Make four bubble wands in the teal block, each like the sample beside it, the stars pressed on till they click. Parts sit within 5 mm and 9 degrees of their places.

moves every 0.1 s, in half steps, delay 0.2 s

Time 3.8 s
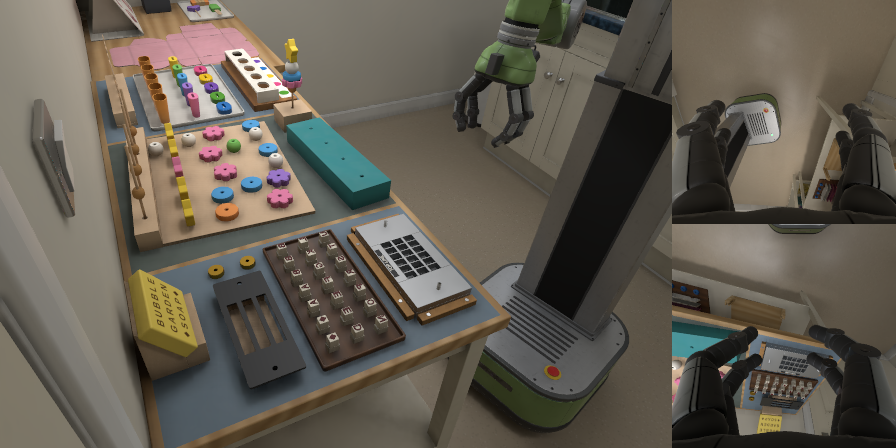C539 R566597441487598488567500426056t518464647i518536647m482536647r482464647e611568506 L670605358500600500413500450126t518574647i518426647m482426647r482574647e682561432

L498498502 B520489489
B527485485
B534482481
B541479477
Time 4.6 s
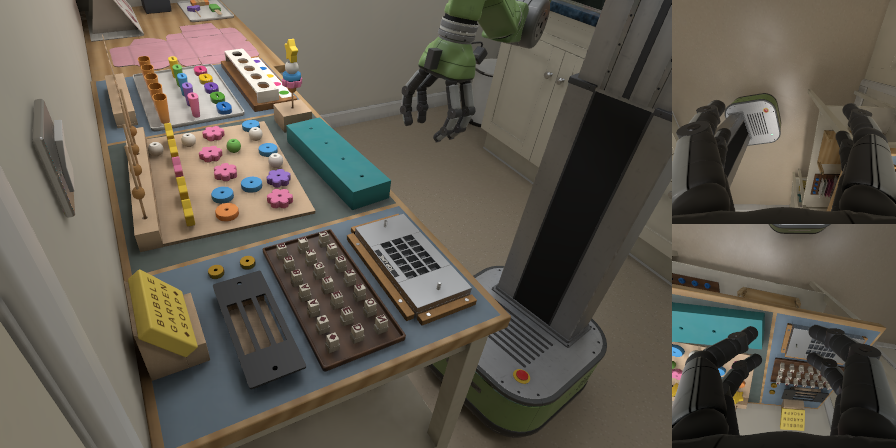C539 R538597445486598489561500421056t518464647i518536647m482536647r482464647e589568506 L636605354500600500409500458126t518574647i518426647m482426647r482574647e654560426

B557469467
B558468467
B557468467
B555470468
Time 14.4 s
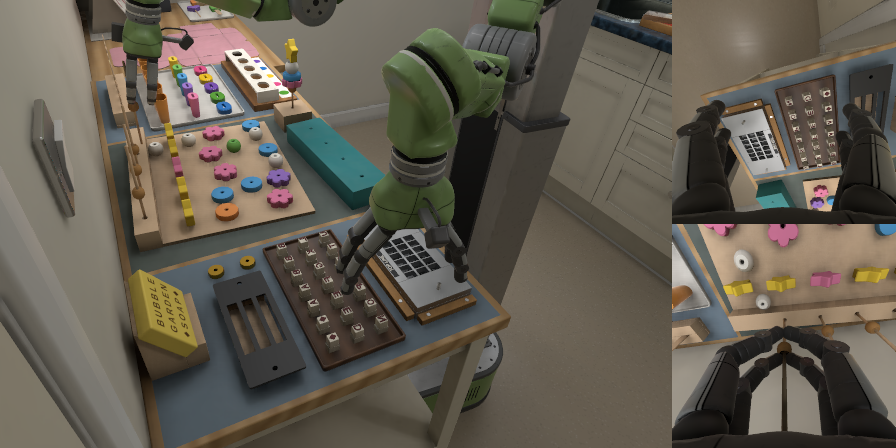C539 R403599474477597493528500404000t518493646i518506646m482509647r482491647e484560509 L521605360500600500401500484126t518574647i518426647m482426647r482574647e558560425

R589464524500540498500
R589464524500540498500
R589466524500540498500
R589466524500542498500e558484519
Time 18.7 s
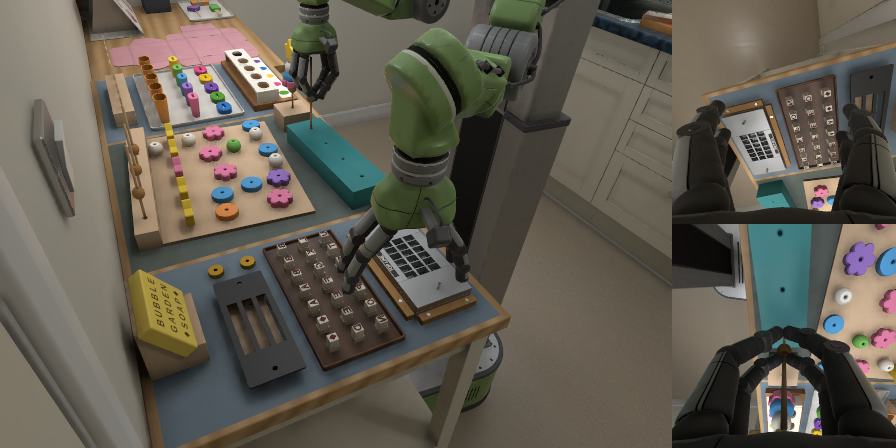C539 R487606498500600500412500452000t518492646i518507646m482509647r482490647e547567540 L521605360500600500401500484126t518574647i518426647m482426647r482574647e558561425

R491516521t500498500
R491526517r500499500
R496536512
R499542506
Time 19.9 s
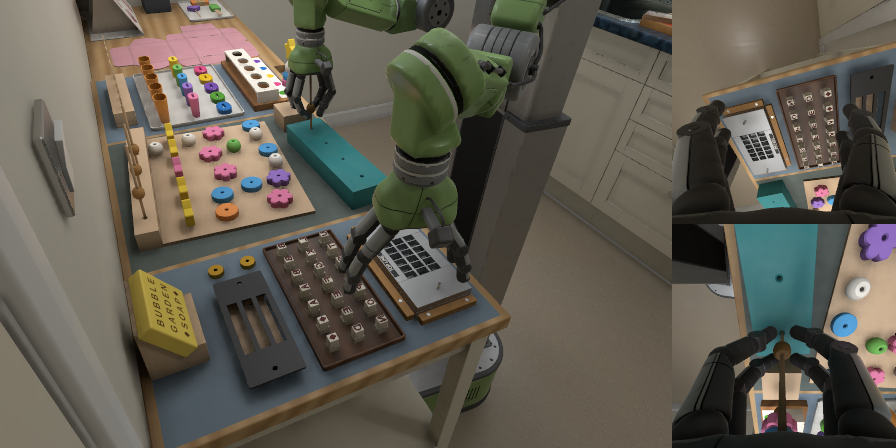C539 R484618501499600499412498452013t518485647i518515647m482515647r482485647e550572540 L522605360500600500401500484126t518574647i518426647m482426647r482574647e558561425

R502478500t500489500i500511500m500511500r500489500e494484499
R504466484t500486500i500515500m500515500r500485500
R515462470i500511500m500511500r500489500
R524460459
R525458453
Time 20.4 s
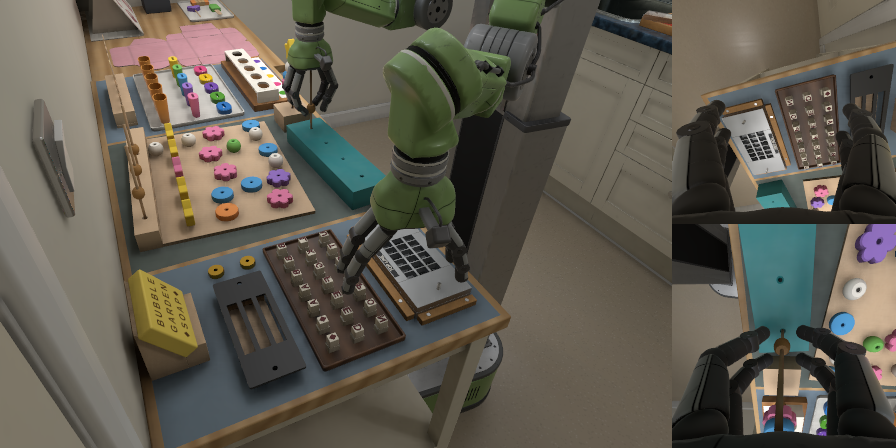C539 R485614500500600500412500452033t518475647i518524647m482524647r482476647e548570540 L521605360500600500401500484126t518574647i518426647m482426647r482574647e558561425

R510472459498498500500
R489490466498496500500
R462508468498494500500e464498468
R439520465498492500500e454502457
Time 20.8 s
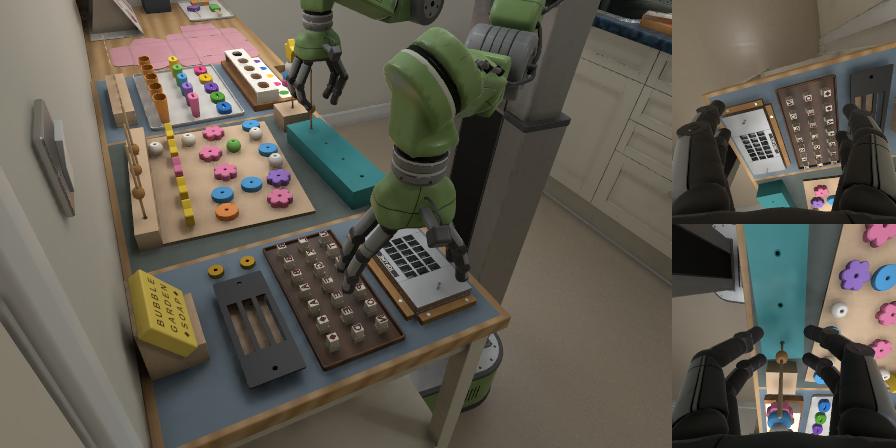C539 R489607491500600500413500451044t518470647i518530647m482530647r482470647e543568540 L521605360500600500401500484126t518574647i518426647m482426647r482574647e558560425

R421528460498490500500
R412532454498488502500
R406534454499488504500
R406534454499488504500
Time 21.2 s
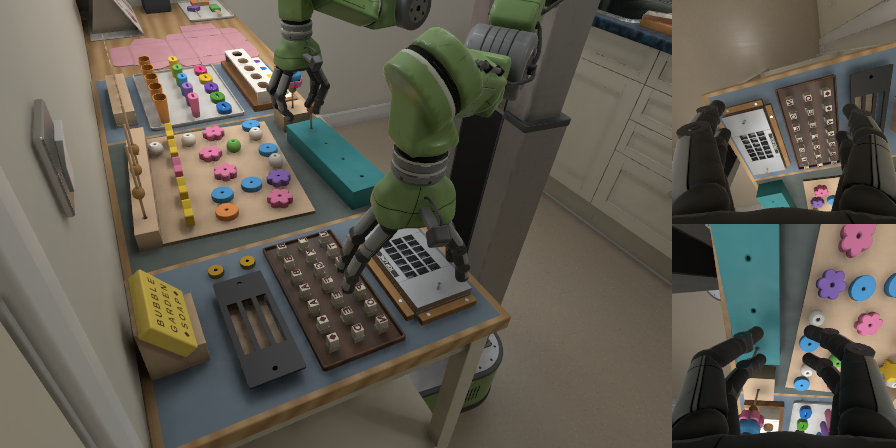C539 R477610483500600499415500447044t518470647i518530647m482530647r482470647e534569531 L521605360500600500401500484126t518574647i518426647m482426647r482574647e558561425

R406534454497488504500
R410534454497488504500
R417530459497488504500
R428524467497490504500
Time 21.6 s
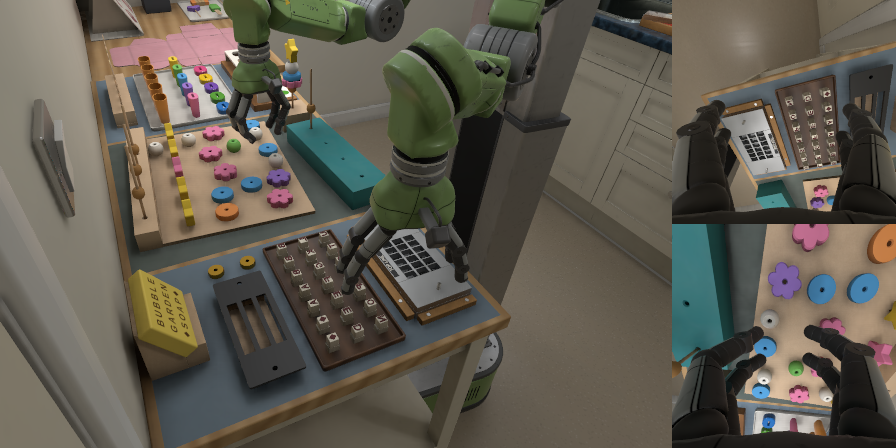C539 R457618473500600499421499439044t518470647i518530647m482530647r482470647e518571519 L521605360500600500401500484126t518574647i518426647m482426647r482574647e558561425

R449516476497494504500
R470510485498496502500
hold
hold
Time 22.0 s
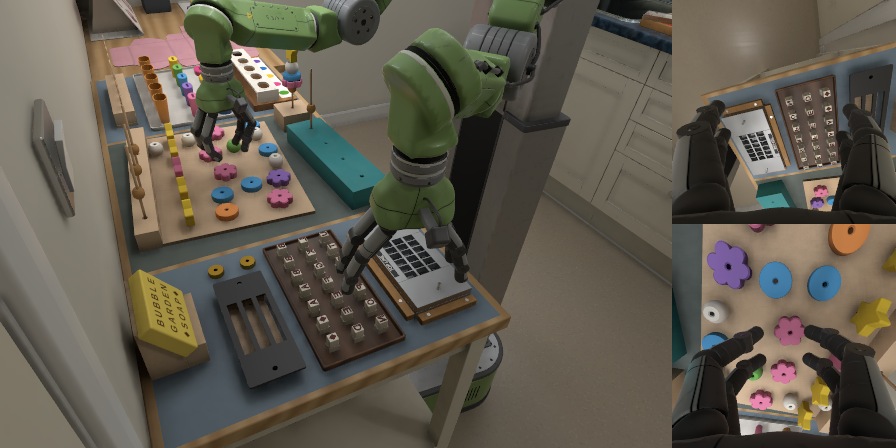C539 R442623465499600499425498434044t518470647i518530647m482530647r482470647e505569510 L521605360500600500401500484126t518574647i518426647m482426647r482574647e558561425

R502500502
hold
R500502502
R502516502500500502500
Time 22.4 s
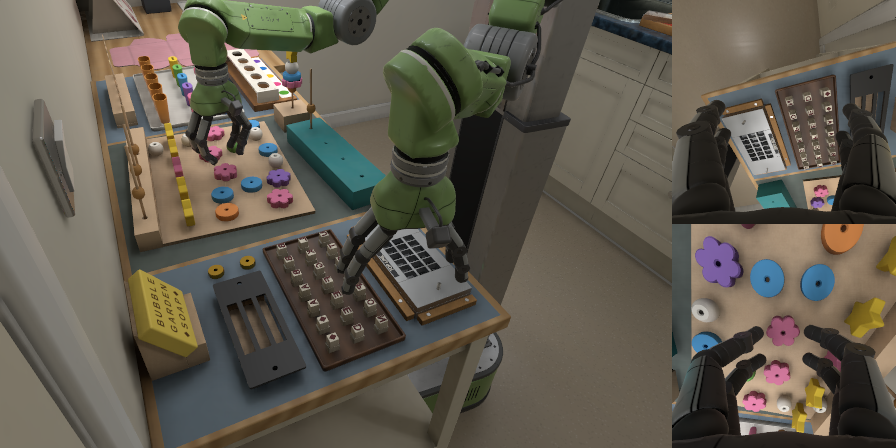C539 R440624464499600498426498433044t518470647i518530647m482530647r482470647e504569510 L521605360500600500401500484126t518574647i518426647m482426647r482574647e558561425

R504532503497500504500
R504540503
R501540504
R501534504
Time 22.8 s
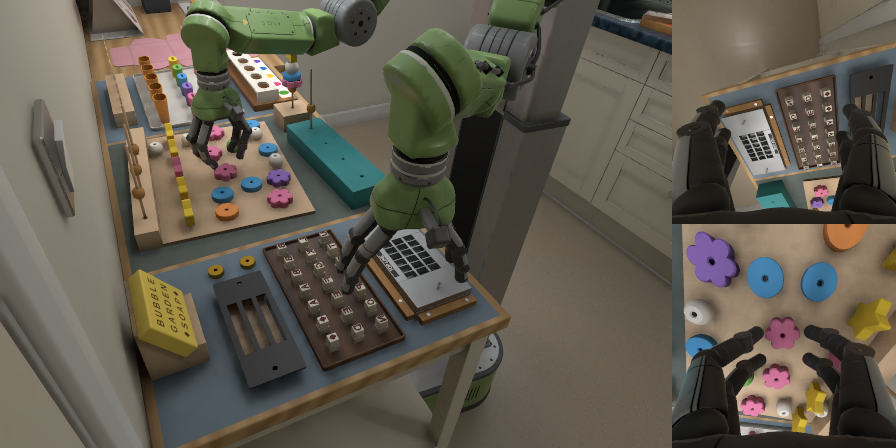C539 R440628464497600498426497433044t518470647i518530647m482530647r482470647e505570510 L521605360500600500401500484126t518574647i518426647m482426647r482574647e558561425

R504524503
R502512500
hold
hold
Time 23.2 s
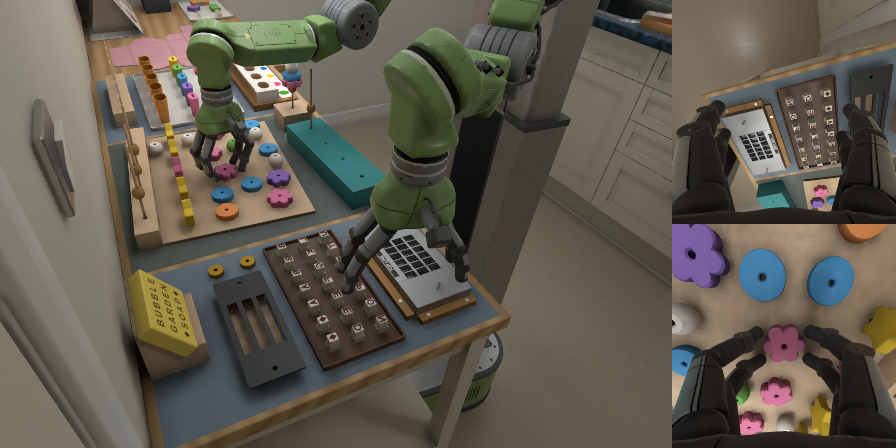C539 R441635464497600497426496433044t518470647i518530647m482530647r482470647e505572511 L521605360500600500401500484126t518574647i518426647m482426647r482574647e558561425

hold
R501500504t500505500i500494500m500495500r500505500
hold
R504500503t500505500i500494500m500495500r500505500
Rt500505500i500494500m500495500r500505500
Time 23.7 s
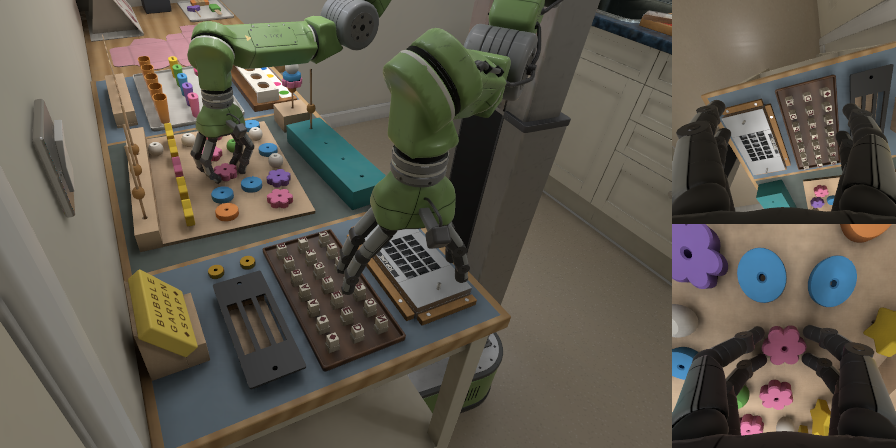C539 R441636464497600497426496433039t518473647i518528647m482528647r482471647e505572511 L521605360500600500401500484126t518574647i518426647m482426647r482574647e558561425

R502500502t500505500i500494500m500495500r500505500
Rt500500499i500499500m500495500r500505500
Rt500502499i500496498m500498499r500502499
R502498502t500506498i500491497m500493498r500507498
R502482502t500508498i500489497m500491497r500509497
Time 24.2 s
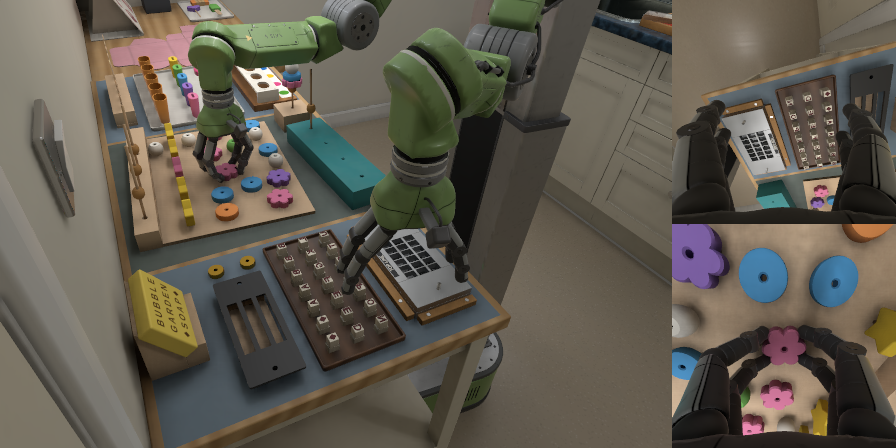C539 R441636464497600497426496433031t518476647i518523647m482524647r482476647e506572511 L521605360500600500401500484126t518574647i518426647m482426647r482574647e558561425

R504462503i500490498
R512446512500502502500
R527440524500504502500i500490497
R539432534500506502500t500508498i500489496m500491497r500509497
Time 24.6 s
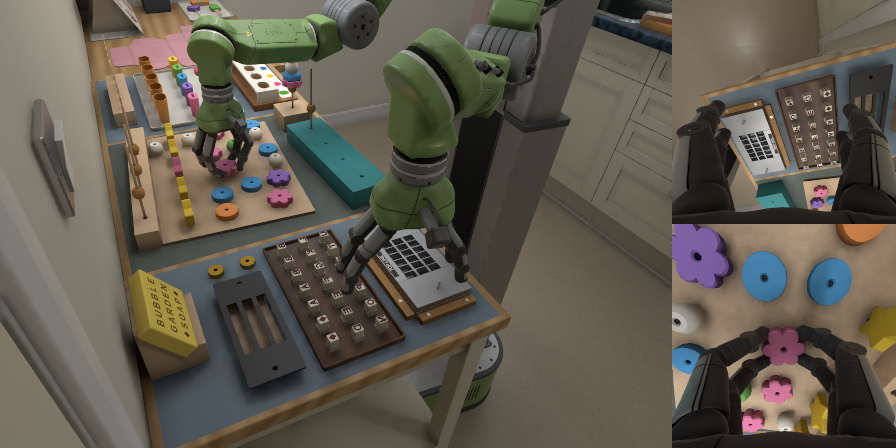C539 R441632464497600497426496433029t519477646i518522647m482523646r482477646e506572511 L521605360500600500401500484126t518574647i518426647m482426647r482574647e558561425

R548426542498508502500
R552422546498508502500
R553422548500508500500
R553422548500508500500
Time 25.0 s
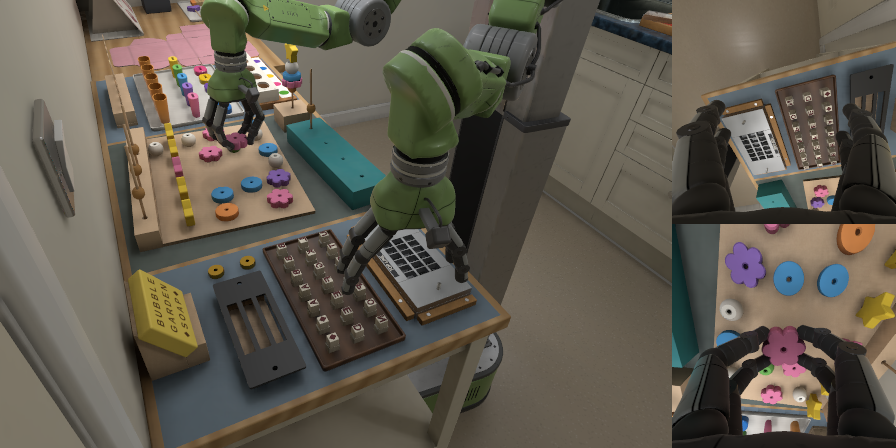C539 R448618470495600496423493436028t519477646i518522647m482522646r482477646e513572517 L521605360500600500401500484126t518574647i518426647m482426647r482574647e558561425

R554422546500508500500e544464531
R554420546500508500500e550448534
R556422547500508500500e552444534
R555428549500508502500e552450534
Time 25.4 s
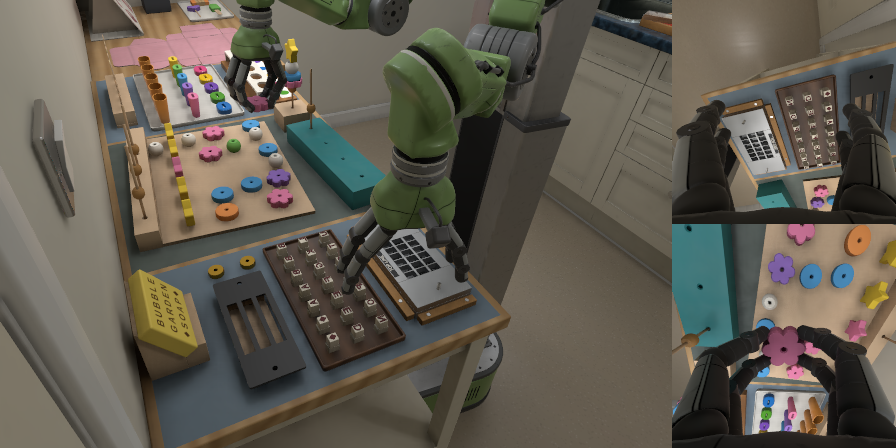C539 R459601480493600495420491441028t519477646i518522647m482522646r482477646e523567524 L521605360500600500401500484126t518574647i518426647m482426647r482574647e558561425

R555438549500508500500
R555462549502508498500
R555488551503508496500
R553510548505508493500
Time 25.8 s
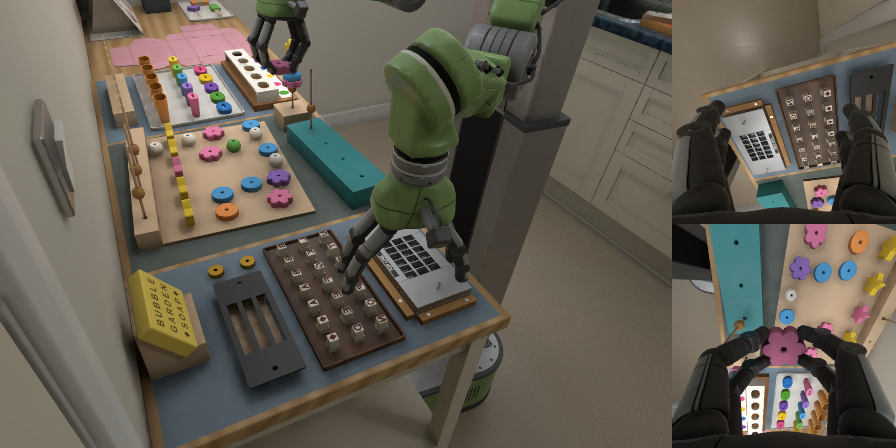C539 R471586490491599494417489446028t519477646i518522646m482522646r482477646e535557531 L521605360500600500401500484126t518574647i518426647m482426647r482574647e558561425

R550524544505506491500
R538524532
R523518522503502496500
R511508510
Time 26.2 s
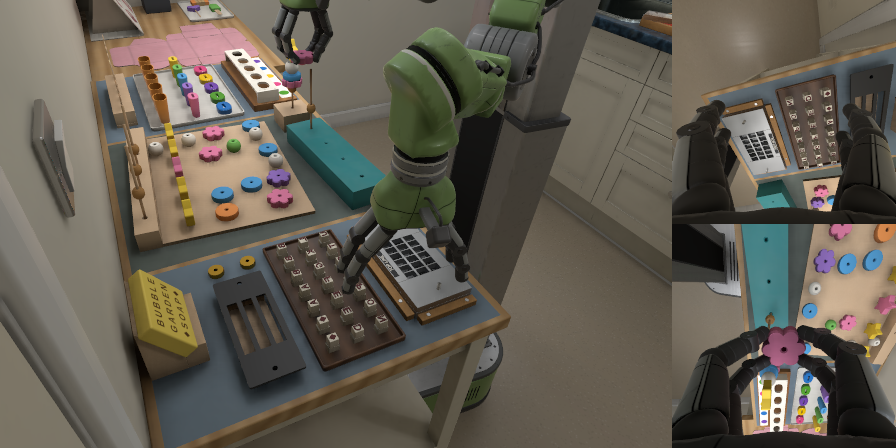C539 R482586500494600497414493450028t519477646i518522646m482522646r482477646e546555538 L521605360500600500401500484126t518574647i518426647m482426647r482574647e558561425

R505502505
R502500502
hold
hold
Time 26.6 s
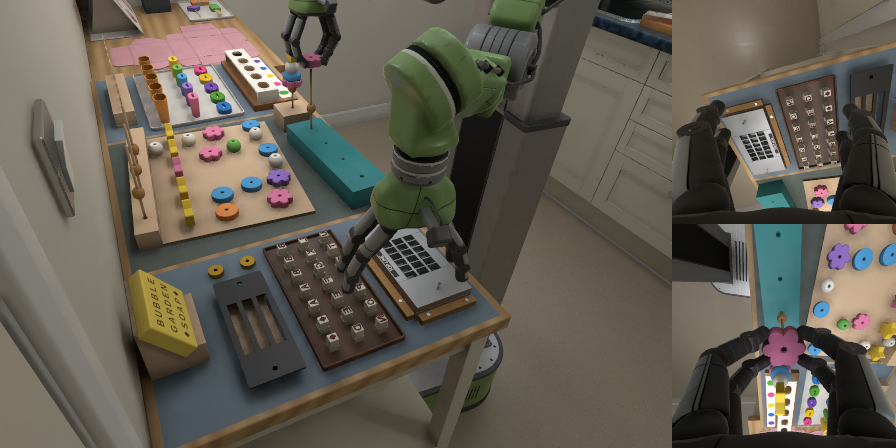C539 R485589502496600498413495451028t519477647i518522647m482522646r482477646e549556539 L521605360500600500401500484126t518574647i518426647m482426647r482574647e558561425

hold
R503504496
R501508490500500498500
R501512492
R500516498
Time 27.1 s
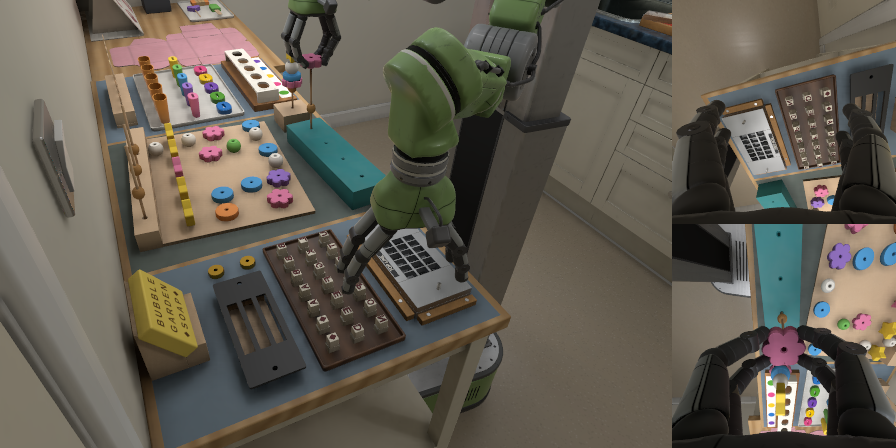C539 R485589502496600498413495451028t519477647i518522646m482522646r482477646e549556539 L521605360500600500401500484126t518574647i518426647m482426647r482574647e558561425

R502524502
R499532504
R499546506
R497558506e510532503
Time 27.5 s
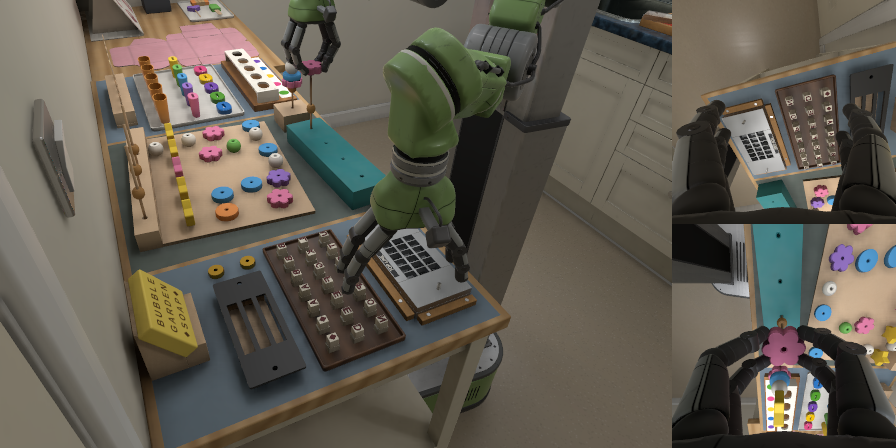C539 R485593501497600498413497451028t519477647i518522646m482522646r482477646e548559539 L521605360500600500401500484126t518574647i518426647m482426647r482574647e558561425

R497562504
R499560504
R499546504
R499530504
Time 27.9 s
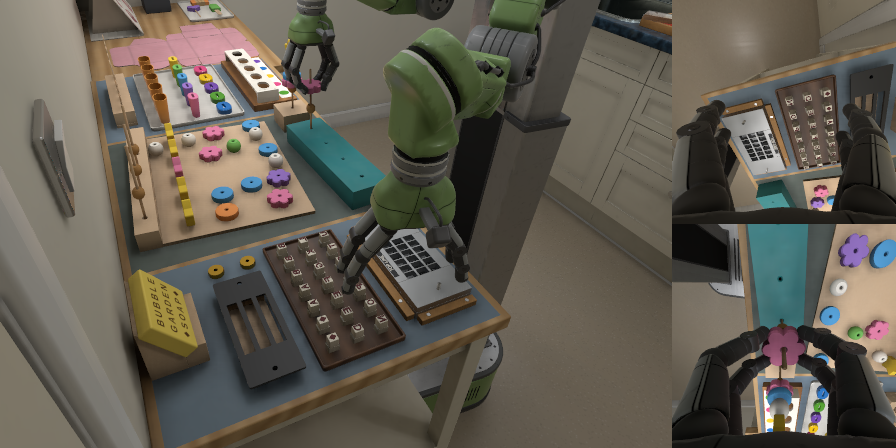C539 R485605502497600498413497451028t519477647i518522646m482522646r482477646e550565540 L521605360500600500401500484126t518574647i518426647m482426647r482574647e558561425

R500514502
hold
hold
Rt500506498i500492498m500494498r500507498
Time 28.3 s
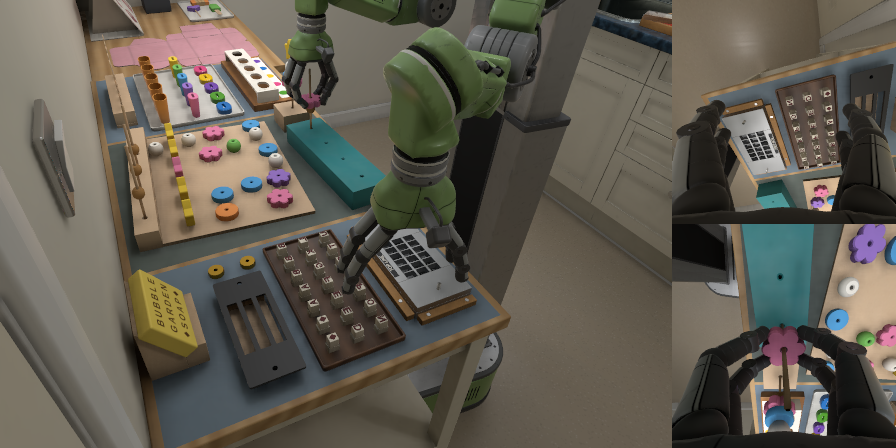C539 R484612502497600498413497451028t519477647i518522646m482522646r482477646e551569540 L521605360500600500401500484126t518574647i518426647m482426647r482574647e558561425

R502498502t500502500i500497500m500498500r500502500
Rt500499500i500501500m500501500r500499500
R500494502t500499500m500501500r500499500
R500478502500500502500t500498500i500501500m500501500r500498500
R502458502t500498500i500502500m500502500r500498500
R502434500497500504500t500494500i500507500m500505500r500495500
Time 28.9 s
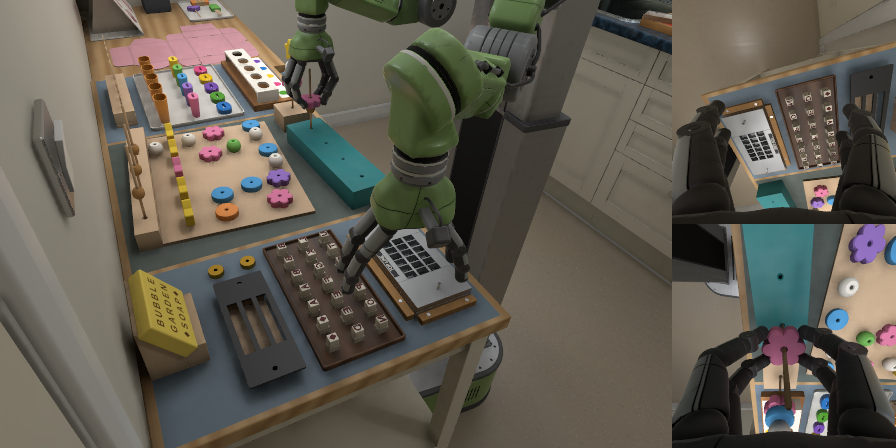C539 R484611502497600498413496451032t519476647i518523647m482524646r482475646e551568540 L521605360500600500401500484126t518574647i518426647m482426647r482574647e558561425

R502416500497500504500t500491500i500511500m500510500r500490500
R502414500497500504500r500492500
R500426500497500504500
R490448497
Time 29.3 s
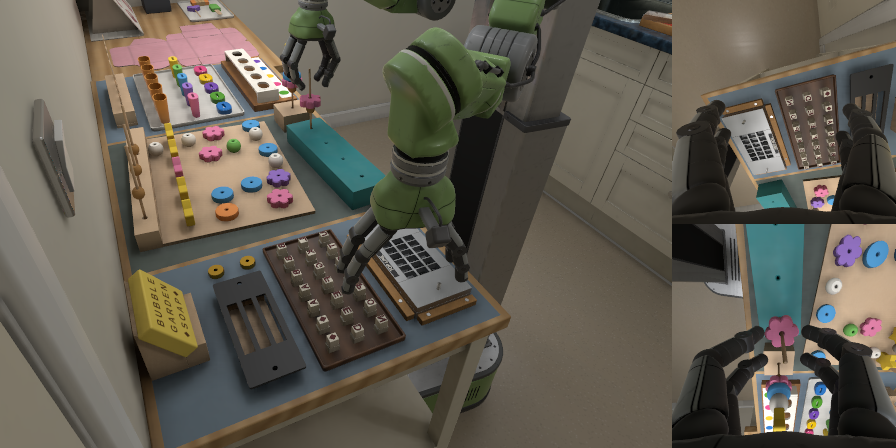C539 R484598502494600497413493451044t519469647i518530647m482529646r482470646e550563540 L521605360500600500401500484126t518574647i518426647m482426647r482574647e558561425

R477470489500500498500
R461492480503500494500
R448510472503500494500
R446530472503500496500
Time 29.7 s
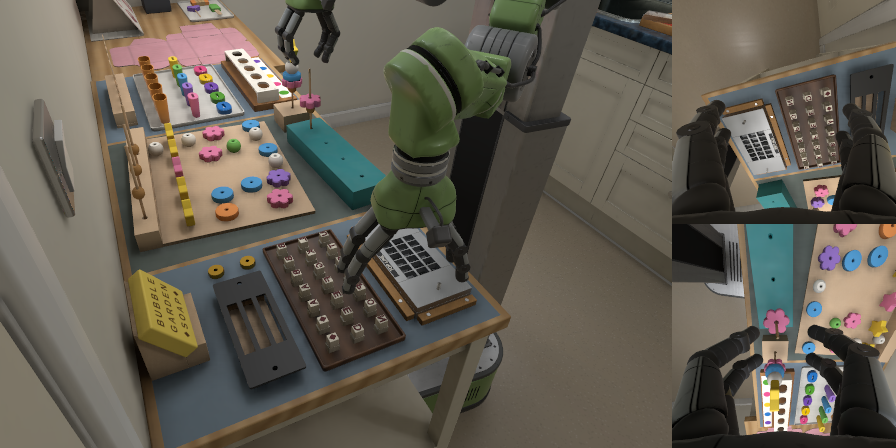C539 R482586501493600496413492451053t519466647i518535647m482534646r482466646e547556538 L521605360500600500401500484126t518574647i518426647m482426647r482574647e558561425

R452550473
R455570475500500500500e466536481
R457584477
R461592478
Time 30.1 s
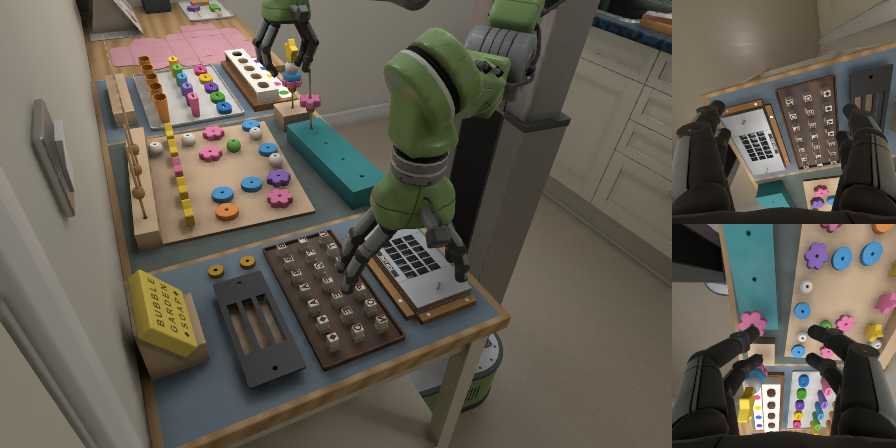C539 R471592495497600498413496451053t519466647i518535647m482534646r482465646e535559531 L521605360500600500401500484126t518574647i518426647m482426647r482574647e558561425

R464594481
R474588486
R485576492
R496554497
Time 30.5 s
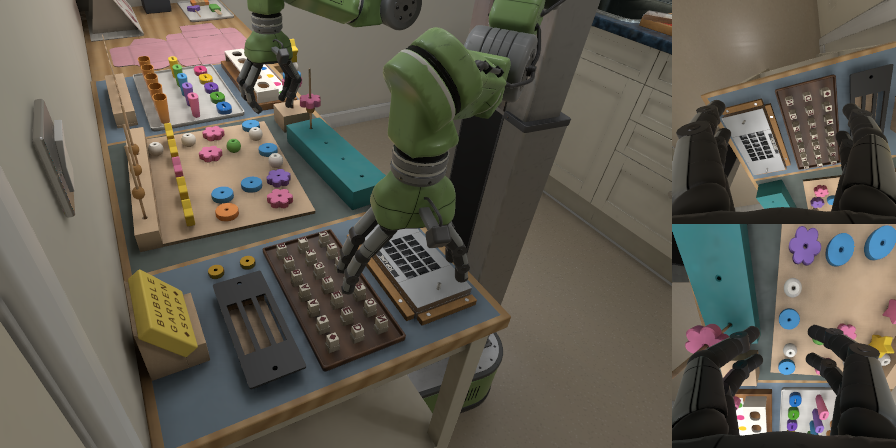C539 R463611490498600499413497451053t519465647i518535647m482534646r482465646e529568528 L521605360500600500401500484126t518574647i518426647m482426647r482574647e558561425

R502534500
R504516503
R502504502
hold
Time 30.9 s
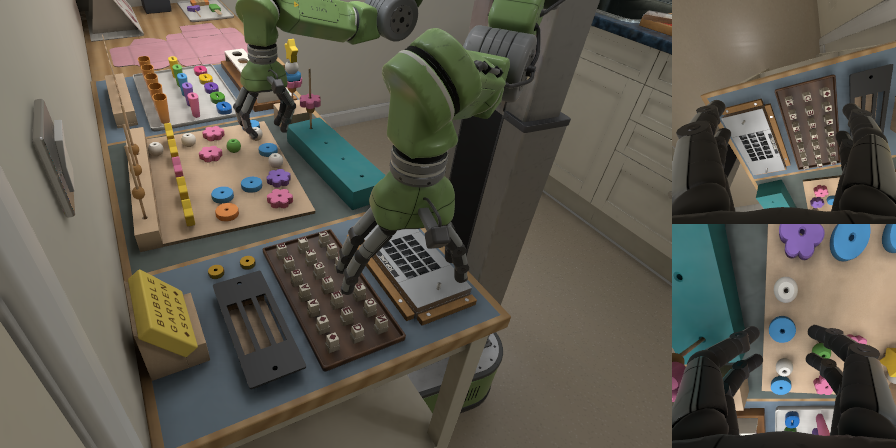C539 R460623488497600498413497451053t519465647i518535647m482534646r482465646e528573527 L521605360500600500401500484126t518574647i518426647m482426647r482574647e558561425

hold
R502516502t500503500i500497500m500498501r500502501
R502532502500500502500t500505500i500495500m500495501r500505501
R502542502i500495500m500495500r500505500
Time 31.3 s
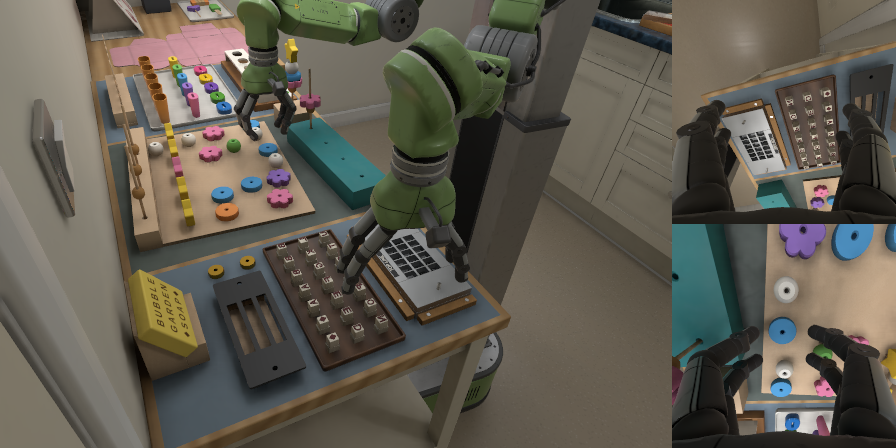C539 R460624489497600498413496451053t519465647i518535647m482534646r482465646e529573527 L521605360500600500401500484126t518574647i518426647m482426647r482574647e558561425

R504540501t500504499i500495499m500495499r500505499
R504534501t500508498i500489497m500490497r500510497
R502524502t499500500i500499500m500499500r500501500
R502512502t500498501m500502501r500498501
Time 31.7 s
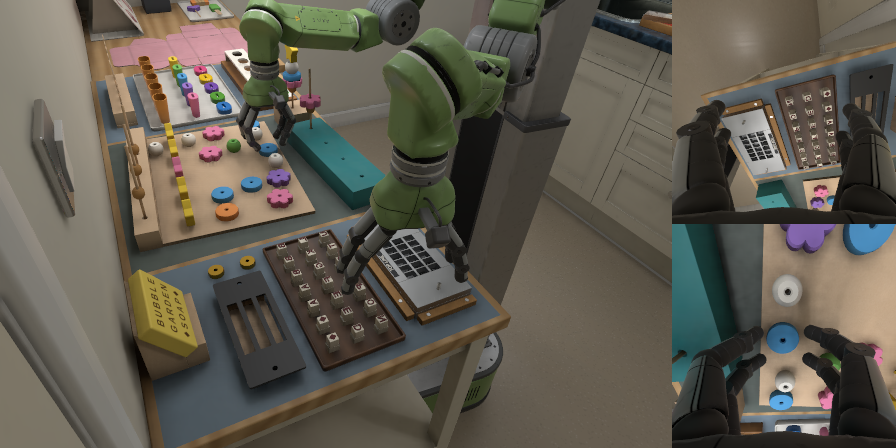C539 R460632489496600498413496451043t519471647i518530647m482530647r482470647e530575528 L521605360500600500401500484126t518574647i518426647m482426647r482574647e558561425

hold
hold
R502502502t500503500i500497500m500497500r500503500
Rt500506500i500495500m500495500r500505500
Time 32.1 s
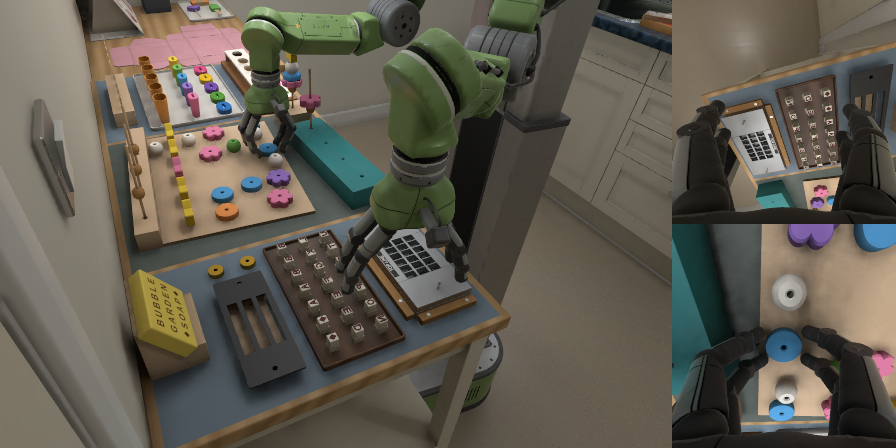C539 R460635488496600498413496451040t518471647i518528647m482528647r482472647e530576528 L521605360500600500401500484126t518574647i518426647m482426647r482574647e558561425

R504502503i500495500m500495500r500505500
Rt500505500i500495500m500495500r500505500
Rt500505500i500495500m500495500r500505500
Rt500505500i500495500m500495500r500505500
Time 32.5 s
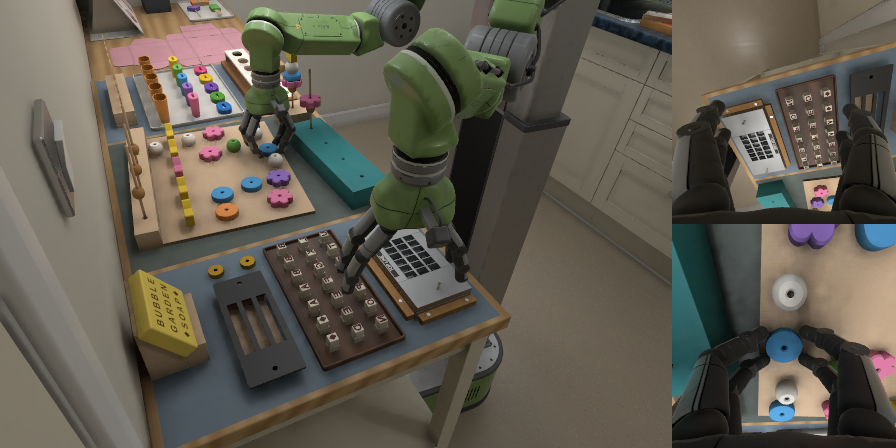C539 R461636489496600498413495451032t519476647i518524647m482524647r482475647e530576528 L521605360500600500401500484126t518574647i518426647m482426647r482574647e558561425

Rt500501500i500499500m500499500r500501500
Rt500506498i500491497m500491497r500510497
Rt500512495i500482493m500482493r500518493
R500498502t500517493i500477490m500476490r500524490
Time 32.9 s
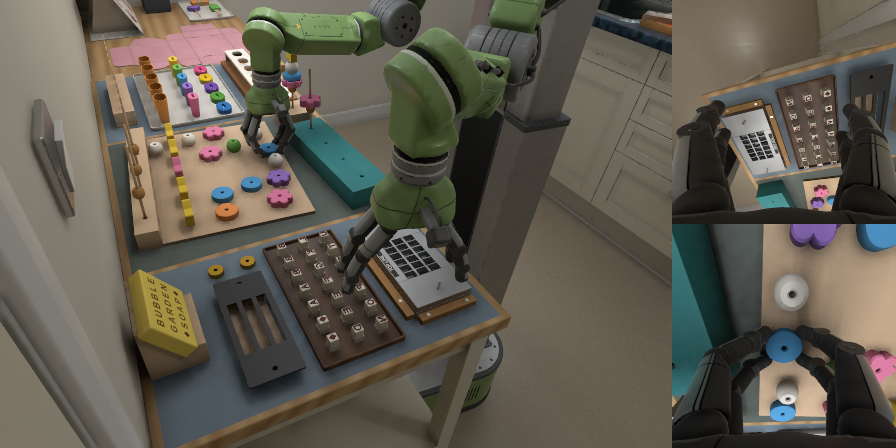C539 R461636489496600498413496451026t519479647i518521647m482522647r482477647e530576528 L521605360500600500401500484126t518574647i518426647m482426647r482574647e558561425

R500480502m500478491r500522491
R504460503t499515494
R509436505
R517418509
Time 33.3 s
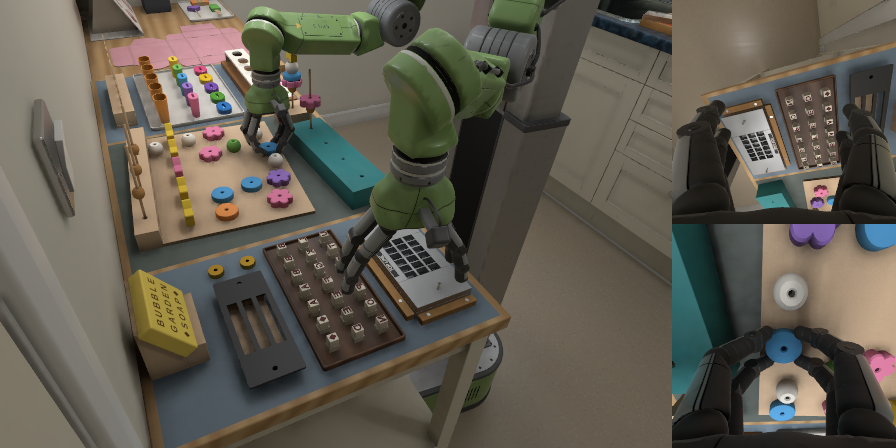C539 R461634489496600498413496451021t519482646i518519646m482519646r482480646e530576528 L521605360500600500401500484126t518574647i518426647m482426647r482574647e558561425

R523408511
R526404514
R526400516500500500500
R526400516
